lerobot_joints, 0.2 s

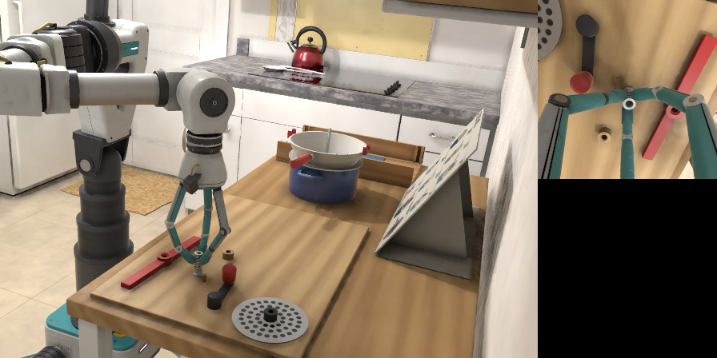R joints 100 76 -96 123 91 -89 -116, 483 -383 48, 0 0 -100, -95 30 0, 10, tips 0 -9 199, 11 7 199, -11 6 200. Torso joints 306. Base. Camera 861 -1174 531, -29 89 -35, 94 34 8
{"j1.pos": 100.5, "j2.pos": 76.2, "j3.pos": -95.9, "j4.pos": 122.7, "j5.pos": 91.1, "j6.pos": -89.4, "j7.pos": -116.2, "grip.pos": 6, "thumb_x.pos": 0.0, "thumb_y.pos": -9.0, "thumb_z.pos": 199.1, "index_x.pos": 10.6, "index_y.pos": 6.7, "index_z.pos": 198.9, "middle_x.pos": -11.3, "middle_y.pos": 6.5, "middle_z.pos": 199.6, "t1.pos": 306.2, "forward.pos": 0.0, "left.pos": 0.0, "turn_left.pos": 0.0}

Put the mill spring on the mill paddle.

{"j1.pos": 101.3, "j2.pos": 76.2, "j3.pos": -95.1, "j4.pos": 122.7, "j5.pos": 92.1, "j6.pos": -90.6, "j7.pos": -116.2, "grip.pos": 0, "thumb_x.pos": 0.0, "thumb_y.pos": 1.2, "thumb_z.pos": 195.2, "index_x.pos": -2.2, "index_y.pos": -0.3, "index_z.pos": 194.0, "middle_x.pos": 3.0, "middle_y.pos": -1.6, "middle_z.pos": 193.9, "t1.pos": 306.2, "forward.pos": 0.0, "left.pos": 0.0, "turn_left.pos": 0.0}
